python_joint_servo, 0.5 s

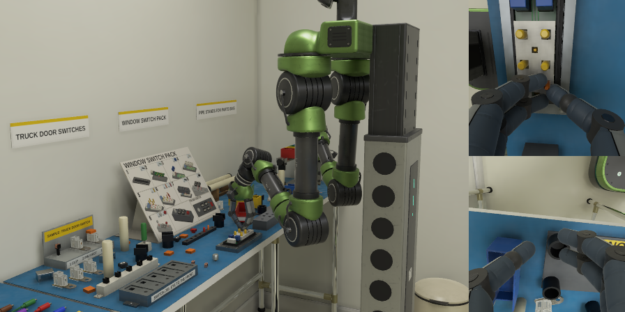R joints 48 -2 133 -18 -95 -158, 300 -519 95, 0 1 -100, -21 98 1, 24, tips 0 -21 146, 12 20 147, -12 20 147. L joints -38 -8 130 -22 -93 -154, 365 51 40, -8 8 -99, 99 -7 -9, 0, tips 0 8 145, 12 -8 147, -12 -4 146. Torso joints 542. Base. Camera -423 1545 545, 47 -87 -16, -88 -48 -1
right.servo_j([0.845, -0.032, 2.329, -0.318, -1.664, -2.763])
right.gripper.move(0.024)
right.move_thumb(0.000, -0.021, 0.146)
right.move_index(0.012, 0.020, 0.147)
right.move_middle(-0.012, 0.020, 0.147)
left.servo_j([-0.668, -0.142, 2.269, -0.381, -1.627, -2.692])
left.gripper.move(0.000)
left.move_thumb(0.000, 0.008, 0.145)
left.move_index(0.012, -0.008, 0.147)
left.move_middle(-0.012, -0.004, 0.146)
torso.move(0.542)
base.move(0.000, 0.000, 0.000)

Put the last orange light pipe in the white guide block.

left.gripper.move(0.012)
left.move_thumb(0.000, 0.016, 0.145)
left.move_index(0.012, -0.015, 0.147)
left.move_middle(-0.012, -0.013, 0.147)
